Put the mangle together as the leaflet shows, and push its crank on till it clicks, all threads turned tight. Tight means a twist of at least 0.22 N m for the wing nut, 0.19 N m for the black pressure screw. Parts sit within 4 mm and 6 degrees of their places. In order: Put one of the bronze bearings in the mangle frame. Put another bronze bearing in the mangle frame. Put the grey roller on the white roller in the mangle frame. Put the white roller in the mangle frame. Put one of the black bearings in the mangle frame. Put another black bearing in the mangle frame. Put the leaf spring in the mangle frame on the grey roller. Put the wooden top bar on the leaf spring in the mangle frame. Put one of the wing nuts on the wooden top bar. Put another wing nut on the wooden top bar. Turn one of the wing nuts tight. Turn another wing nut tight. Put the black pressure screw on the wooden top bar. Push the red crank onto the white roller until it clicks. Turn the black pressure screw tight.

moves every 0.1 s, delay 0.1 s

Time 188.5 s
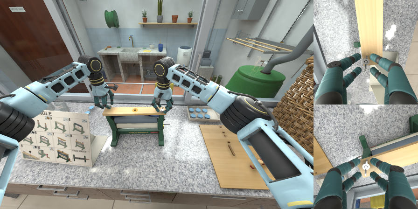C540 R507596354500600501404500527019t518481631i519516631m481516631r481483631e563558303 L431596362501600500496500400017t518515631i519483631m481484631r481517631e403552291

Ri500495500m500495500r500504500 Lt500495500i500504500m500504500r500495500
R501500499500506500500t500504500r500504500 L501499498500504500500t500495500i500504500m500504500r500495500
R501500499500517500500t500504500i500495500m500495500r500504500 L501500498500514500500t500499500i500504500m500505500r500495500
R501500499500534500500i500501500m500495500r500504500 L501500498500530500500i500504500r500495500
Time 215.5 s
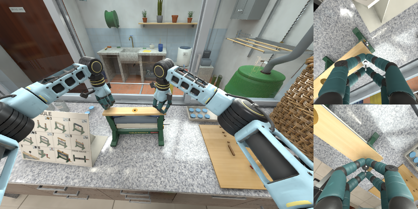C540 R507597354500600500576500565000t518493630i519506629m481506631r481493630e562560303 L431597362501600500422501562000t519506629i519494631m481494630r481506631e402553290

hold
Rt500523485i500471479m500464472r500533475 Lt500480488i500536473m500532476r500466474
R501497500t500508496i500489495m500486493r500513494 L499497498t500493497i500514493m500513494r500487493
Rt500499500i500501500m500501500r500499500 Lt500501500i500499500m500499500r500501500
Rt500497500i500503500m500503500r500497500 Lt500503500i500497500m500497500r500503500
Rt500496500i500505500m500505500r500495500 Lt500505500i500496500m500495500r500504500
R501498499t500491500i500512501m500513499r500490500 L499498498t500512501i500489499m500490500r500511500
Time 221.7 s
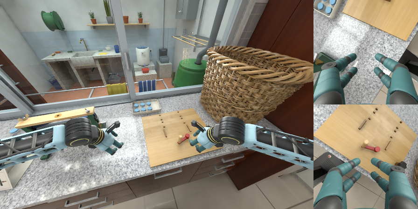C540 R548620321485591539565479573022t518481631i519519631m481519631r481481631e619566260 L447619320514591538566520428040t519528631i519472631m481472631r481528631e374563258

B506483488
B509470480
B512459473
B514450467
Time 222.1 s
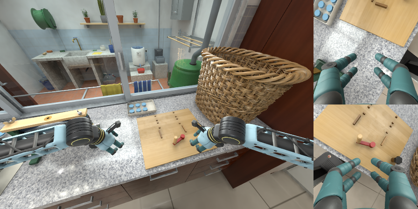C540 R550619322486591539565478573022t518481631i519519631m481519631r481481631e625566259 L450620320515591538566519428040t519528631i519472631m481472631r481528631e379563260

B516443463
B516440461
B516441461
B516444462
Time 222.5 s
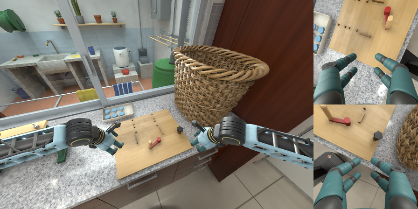C540 R549620321485591539565479573022t518481631i519519631m481519631r481481631e621566258 L448619319514591538566519428040t519528631i519472631m481472631r481528631e375563258

B515448465
B512456471
B509466478
B507478485
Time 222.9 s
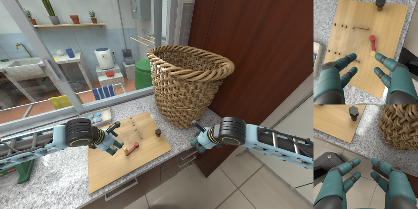C540 R548620321485591539565479573022t518481631i519519631m481519631r481481631e618566258 L448619319514592538566520428040t519528631i519472631m481472631r481528631e372563256

B503490493
hold
hold
hold
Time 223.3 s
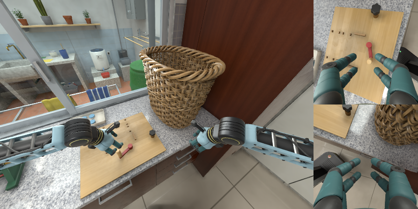C540 R548619321485591539565479573022t518481631i519519631m481519631r481481631e622566259 L448619319515591538566519428040t519528631i519472631m481472631r481528631e376563258

hold
hold
hold
hold
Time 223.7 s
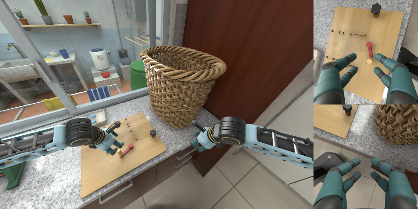C540 R549620321485591539565479573022t518481631i519519631m481519631r481481631e621566259 L449619320514591538566520428040t519528631i519472631m481472631r481528631e375563258

hold
L503501502499499500500
L510502507497498500500
L521503514495496501500
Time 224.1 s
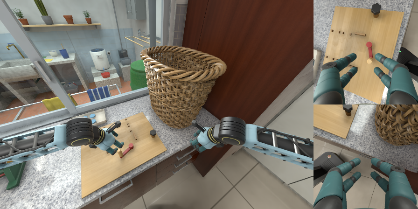C540 R549620321485591539565479573022t518481631i519519631m481519631r481481631e622566259 L450620321514592537567519428040t519528631i519472631m481472631r481528631e377564261

L530505521492495501500
L540507529490493501500
L549508535487491501500
L557509540486490502500
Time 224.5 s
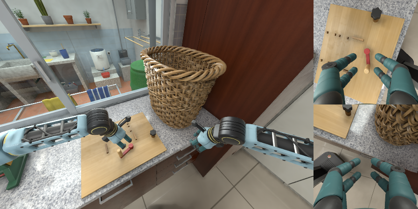C540 R549620321486591539565479573022t518481631i519519631m481519631r481481631e622566259 L463623331510596525573510432040t519528631i519472631m481472631r481528631e388567277

L561510543485489503500e576506562
L562511543485488503500
L560510541486489503500
L553508536488490503500
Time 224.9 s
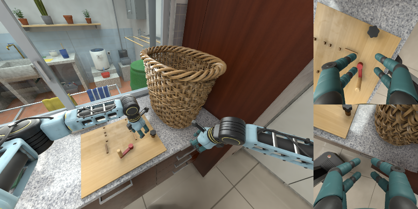C540 R549620321486591539565479573022t518481631i519519631m481519631r481481631e621566259 L480626343505599510580502440040t519528631i519472631m481472631r481528631e413569296

L544507530491492503500
L533505522494493502500
L522504515496495501500
L512502508
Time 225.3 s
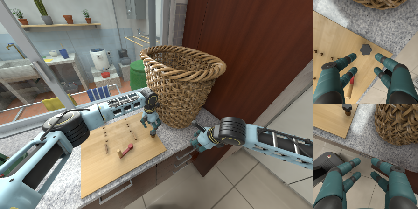C540 R549620321485591539565479573022t518481631i519519631m481519631r481481631e621566258 L492628351501600500584499446040t519528631i519472631m481472631r481528631e433569301

hold
hold
hold
hold
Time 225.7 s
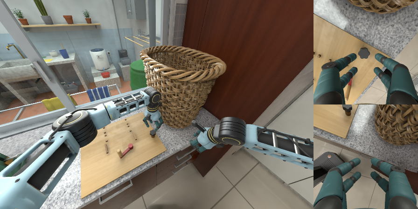C540 R549620321485591539565479573022t518481631i519519631m481519631r481481631e621566259 L494629352501600500585499447040t519528631i519472631m481472631r481528631e436569301

hold
hold
L498499499
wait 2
L497505499
L497512499500499501500
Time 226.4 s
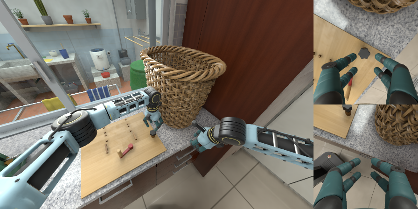C540 R549620321485591539565479573022t518481631i519519631m481519631r481481631e621566259 L494629352501600500585499447040t519528631i519472631m481472631r481528631e436570301

L496524500
L496532500500499501500
L496536500
L497535499t500494500i500505500m500507500r500494500
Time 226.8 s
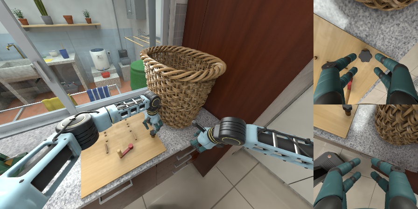C540 R549620321485591539565479573022t518481631i519519631m481519631r481481631e621566259 L493638353500600499586500448040t519528631i519472631m481472631r481528631e438574300

L498528499t500488500i500511500m500513500r500488500e507509498
L498519498t500488500i500511500r500488500
L499509499501499500500t500495500i500511500m500506500r500493500
Lt500500499i500505500m500501499r500501499
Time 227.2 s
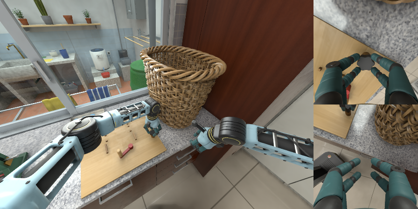C540 R549620321485591539565479573022t518481631i519519631m481519631r481481631e621566259 L492645353500600500586500448022t519519632i519481631m481480632r481520632e439576300

L499502499t500487495i500517493m500521491r500480492
L499502499t500474488i500533481m500538479r500463480
Lt500466480i500544467m500547465r500452465
Lt499467480m500547464
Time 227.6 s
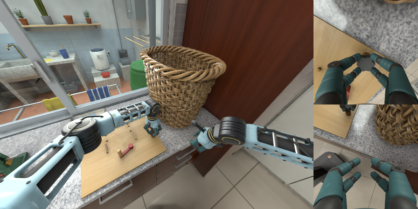C540 R549620321485591539565479573022t518481631i519519631m481519631r481481631e621566259 L493646353500600500586500449016t520515630i519483630m481483631r481518631e439576300

Li500543467
Lt498470482
Li500543467
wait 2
L499498499
L499495499
L499488499
L498479498t498475487i500538474m500542472r500459473
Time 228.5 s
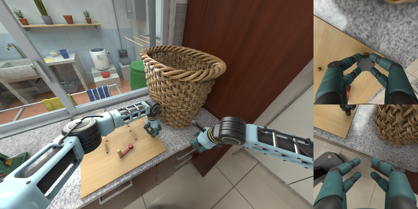C540 R549620321485591539565479573022t518481631i519519631m481519631r481481631e621566259 L492645353499600500586500449015t520515629i519484630m481483631r481518631e439576300

L494470495501501499500t498477489i500535478m500538476r500462477
L487464490503503499500t498474487i500539474m500542472r500458472
L478462483505504498500t498477489i501535479m501539476r501462477
L468461477507506498500t498474486i501539474m501542471r501458472
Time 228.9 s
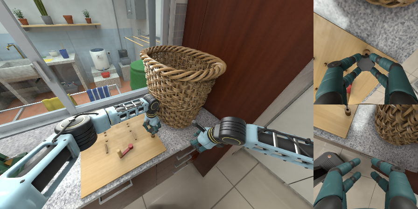C540 R549620321485591539565479573022t518481631i519519631m481519631r481481631e621566258 L490636351500600502585501447016t520516630i519483630m481482631r481518631e430572300

L457464469510508497500t498471483i501542469m501545466r501455467
L448468462512510497500t499470482i501543467m501547464r501453465e421486472
L441471456514512496500e417486460
L438473453514512497500
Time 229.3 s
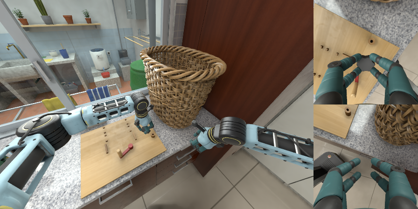C540 R549620321485591539565479573022t518481631i519519631m481519631r481481631e621566258 L475624341505599516579506439015t520515629i519484630m481483631r481518631e406568292

L438475452514512497500i501543467r501454465
L440477454514512498500
L447480459512511499500
L456483465510509499500
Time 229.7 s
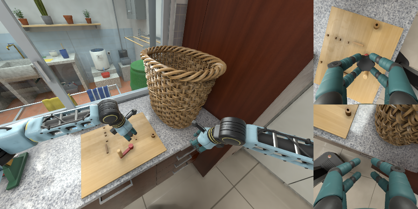C540 R549620321485591539565479573022t518481631i519519631m481519631r481481631e622566259 L456616327512594531571514431015t520515629i519484630m481483631r481518631e383564272

L467487474508506500500
L477491481505504500500
L486495489503503500500
hold
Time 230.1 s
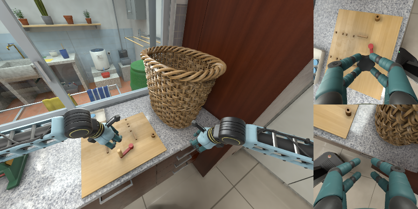C540 R549620321485591539565479573022t518481631i519519631m481519631r481481631e622566259 L448613321514592538567519428015t520515629i519484630m481483631r481518631e375562258

Lt498471483i501543466m501546464r501454465
hold
hold
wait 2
L501499499
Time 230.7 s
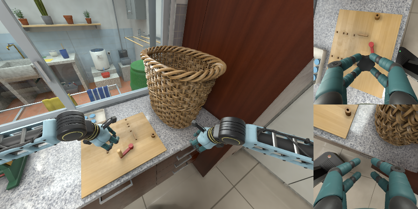C540 R549620321485591539565479573022t518481631i519519631m481519631r481481631e622566259 L446612320515591538566519427015t520515629i519484630m481483631r481518631e375561256

L502499499
hold
hold
Lt498471484i501543466m501546464r501454465
Li501543466m501546464r501454465
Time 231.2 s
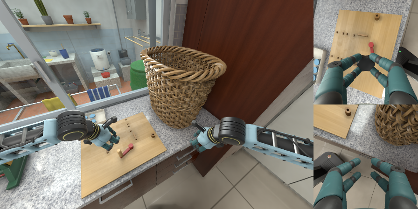C540 R549620321485591539565479573022t518481631i519519631m481519631r481481631e622566259 L447612320515591538566519427015t520515629i519484630m481483631r481518631e375561257

Li501543466m501546464r501454465
Li501543466m501546464r501454465
Li501543466m501546464r501454465 B499504502
Li501543466m501546464r501454465 B498511507
Li501543466m501546464r501454465 B496519512
Li501543466m501546464r501454465 B494527517
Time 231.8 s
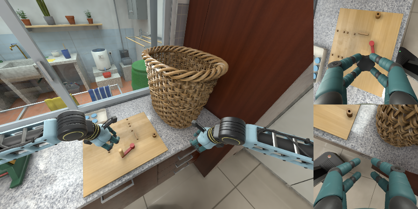C540 R548620321485591539565479573022t518481631i519519631m481519631r481481631e620566259 L446612320514591538566520427015t520515629i519484630m481483631r481518631e373561256

Li502543466m501546464r502454465 B492535521
Li502543466m502546464r502454465 B490542525
Li502543466m502546464r502454465 B489548529
L499499498i502543466m502546464r502454465 B487553532
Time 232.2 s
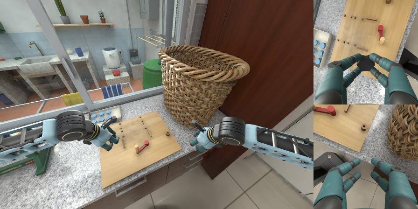C540 R548620321485591539565479573022t518481631i519519631m481519631r481481631e621566259 L446612320515591538566519427015t520515629i519484630m481483631r481518631e374561256

Li502543466m502546464r502454465 B486558535
Li502543466m502546464r502454465 B485562538
Li502543466m502546464r502454465 B484564540
Li502543466m502546464r502454465 B484566540
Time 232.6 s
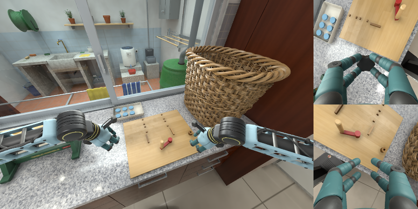C540 R549620321485591539565479573022t518481631i519519631m481519631r481481631e621566258 L447612320515591538566519427015t520515629i519484630m481483631r481518631e375561256

Li502543466m502546464r502454465 B484567541
Li502543466m502546464r502454465 B483567541
Li502543466m502546464r502454465 B483565540
Li502543466m502546464r502454465 B485563538
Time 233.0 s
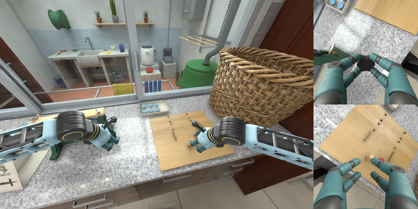C540 R549620321486591539565479573022t518481631i519519631m481519631r481481631e622566258 L447612320515591538566519427015t520515629i519484630m481483631r481518631e375561256

Li502543466m502546464r502454465 B486560537
Li502543466m502546464r502454465 B486556534
Li502543466m502546464r502454465 B487550531
Lt497471485i502543466m502546464r502454465 B490545527
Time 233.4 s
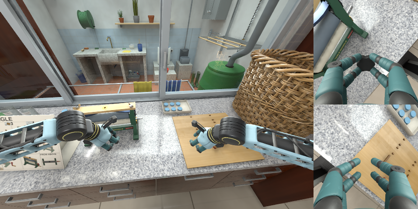C540 R549620321486591539565479573022t518481631i519519631m481519631r481481631e626566258 L447612320515591538566519427015t520515629i519484630m481483631r481518631e379561258

Li502543466m502546464r502454465 B492538524
Li502543465m502547463r502454464 B493531519
Lt498471484i502543466m502547464r502454465 B494524515
Li502543466m502547463r502454464 B496516510
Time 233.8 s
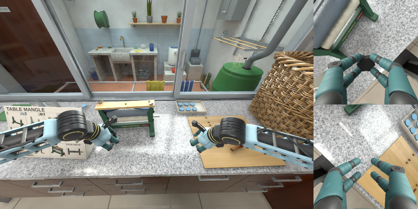C540 R549620321486591539565479573022t518481631i519519631m481519631r481481631e623566259 L447612320515591538566519427016t519516630i519484630m481483631r481518631e376561257

Li502543466m502547463r502454464 B498508505
Li502543466m502547463r502454464
Li502543466m502547463r502454464
Li502543466m502547463r502454464
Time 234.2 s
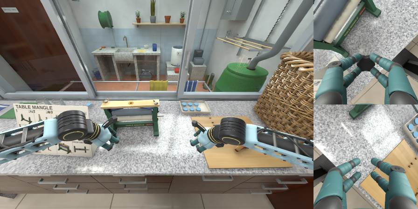C540 R549620321485591539565479573022t518481631i519519631m481519631r481481631e622566259 L447612320515591538566519427016t519516630i519484630m481483631r481518631e375561257

Li502543466m502547463r502454464
Li502543466m502547463r502454464
Li502543466m502547463r502454464
Li502543466m502547463r502454464
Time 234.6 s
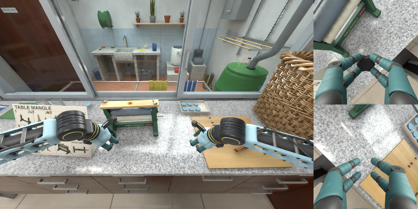C540 R549620321485591539565479573022t518481631i519519631m481519631r481481631e622566259 L447612320515591538566519427016t519516630i519484630m481483631r481518631e375561257

Li502543466m502547463r502454464
Li502543466m502547463r502454464
Li502543466m502547463r502454464
Li502543466m502547463r502454464
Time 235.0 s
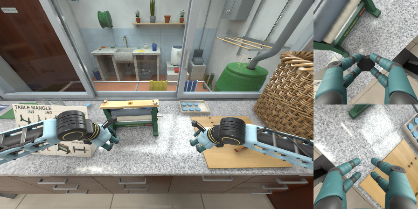C540 R549620321485591539565479573022t518481631i519519631m481519631r481481631e622566259 L447612320515591538566519427016t519516630i519484630m481483631r481518631e375561257

Li502543466m502547463r502454464
Li502543466m502547463r502454464
Li502543466m502547463r502454464
Re499509499 Li502543466m502547463r502454464
Re498516498 Li502543466m502547463r502454464
Re497524496 Li502543466m502547463r502454464
Re496527495 Li502543466m502547463r502454464
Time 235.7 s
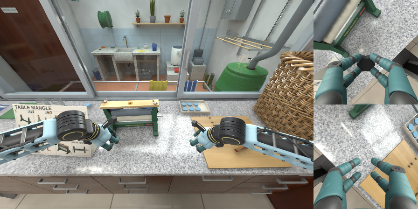C540 R549620321485591539565479573022t518481631i519519631m481519631r481481631e621570258 L447612320515591538566519427016t519516630i519484630m481483631r481518631e375561257

Re493533494 Li502543466m502547463r502454464
Re491537493 Li502543466m502547463r502454464
R500500499e487542493 Li502543466m502547463r502454464
Re483547492 Li502543466m502547463r502453464
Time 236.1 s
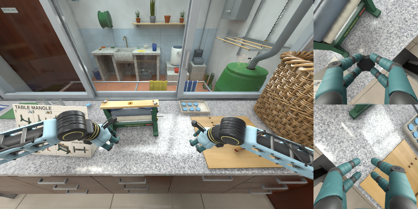C540 R549620321485591539565479573022t518481631i519519631m481519631r481481631e619581256 L447612320515591538566519427016t519516630i519484630m481483631r481518631e375561257

Re477552490 Li502543466m502547463r502453464
Re469557489 Li502543466m502547463r502453464
Re461559488 Li502543466m502547463r502454464
Re453559488 Li502543466m502547463r502453464
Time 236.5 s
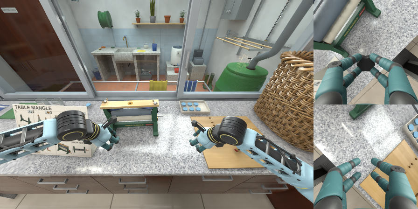C540 R548620321485591539565479574022t518481631i519519631m481519631r481481631e610598253 L447612320515591538566519427016t519516630i519484630m481483631r481518631e375561257

Re446556489 Li502543466m502547463r502453464
Re454542492 Li502543466m502547463r502453464
R500500499 Li502543466m502547463r502453464
Li502543466m502547463r502453464
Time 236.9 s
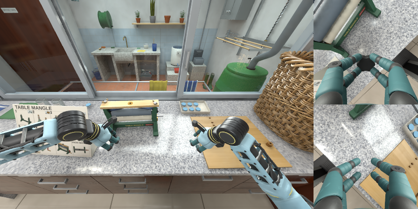C540 R549620321484591539565480573022t518481631i519519631m481519631r481481631e596613249 L447612320515591538566519427016t519516630i519484630m481483631r481518631e375561257

R500499499 Li502543466m502547463r502453464
Li502543466m502547463r502453464
Lt498471485i502543466m502547463r502453464
Rt500499500i500501500m500501500r500499500 Li502543466m502547463r502453464
